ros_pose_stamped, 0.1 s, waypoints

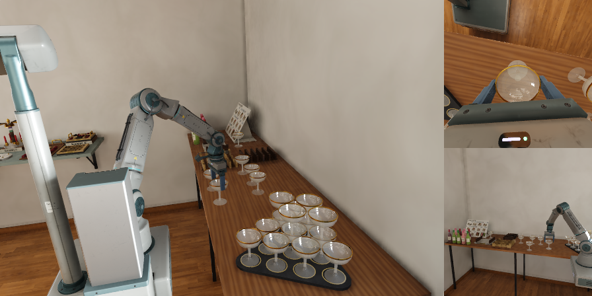R 386 -371 139, 1 0 -100, 97 25 1, 90. Base. Camera -855 -195 729, 94 -15 -31, -18 -98 -6
pose: {position: {x: 0.3855, y: -0.3707, z: 0.1394}, orientation: {x: 0.613, y: 0.790, z: 0.003, w: 0.001}}
gripper: {position: 0.0895}
base: {forward: 0.0000, left: 0.0000, turn_left: 0.000}

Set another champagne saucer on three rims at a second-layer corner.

pose: {position: {x: 0.3112, y: -0.3873, z: 0.1694}, orientation: {x: 0.611, y: 0.792, z: 0.003, w: 0.000}}
gripper: {position: 0.0797}
base: {forward: 0.0003, left: 0.0000, turn_left: -0.001}
